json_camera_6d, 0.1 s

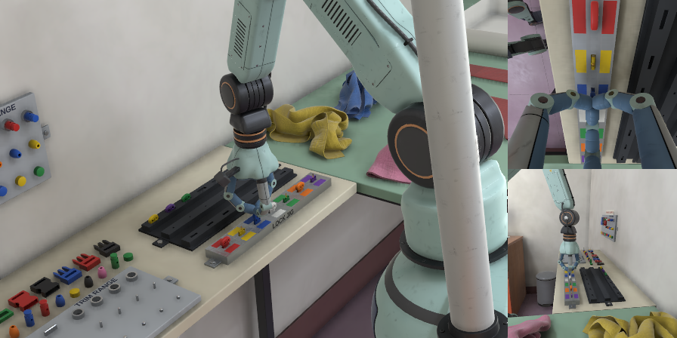R 5 82 1608, 7 88 47, -40 -40 82, 0, tips 0 -8 133, 7 4 134, -7 4 133. Base. Camera 855, -7 -88 -46
{"arm": {"position": [0.005, 0.082, 1.608], "rotation": [-0.914, 0.246, -0.323, -0.399, -0.403, 0.823], "gripper": 0.000, "thumb": [0.000, -0.008, 0.133], "index": [0.007, 0.004, 0.134], "middle": [-0.007, 0.004, 0.133]}, "base": [0.000, 0.000, 0.000]}

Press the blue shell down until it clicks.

{"arm": {"position": [0.005, 0.086, 1.610], "rotation": [-0.914, 0.246, -0.323, -0.400, -0.403, 0.824], "gripper": 0.000, "thumb": [0.000, -0.006, 0.131], "index": [0.002, 0.001, 0.131], "middle": [-0.002, 0.001, 0.131]}, "base": [0.000, 0.000, 0.000]}
